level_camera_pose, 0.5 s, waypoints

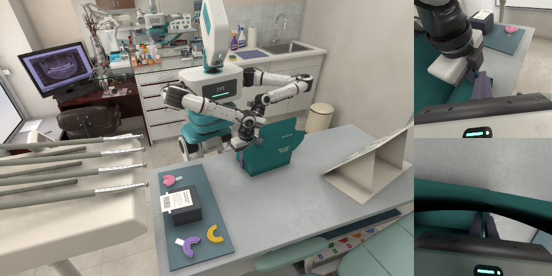R 148 725 789, 0 100 0, -93 0 -38, 10. L 136 652 833, -45 67 -59, -79 1 61, 0. Base. Camera 742, -3 58 82, 100 4 0
R537681447500600500407500462010 L534663458455567441421501561000 B500500500

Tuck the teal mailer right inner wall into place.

R537681447500600500407500462028 L547656466459571442418500558026
